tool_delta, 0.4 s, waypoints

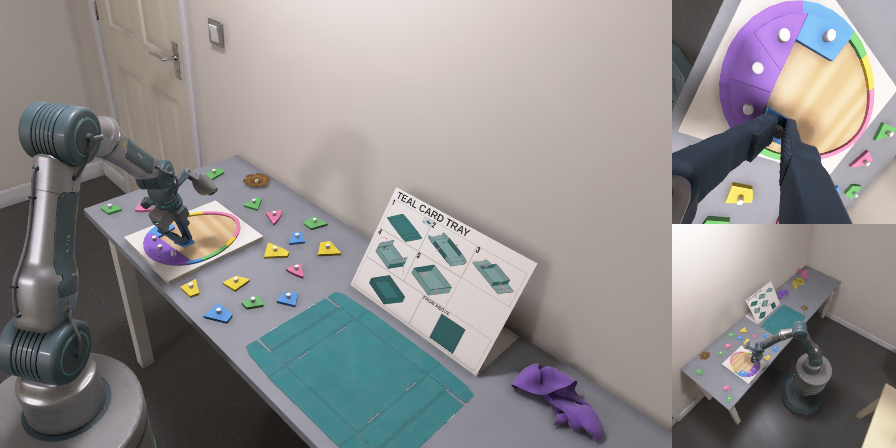R -385 942 1253, 13 96 26, 48 -30 83, 11. Base. Camera 1768, 3 57 82, 100 -5 0

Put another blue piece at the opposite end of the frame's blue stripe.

R468496504500491525497 B500500500
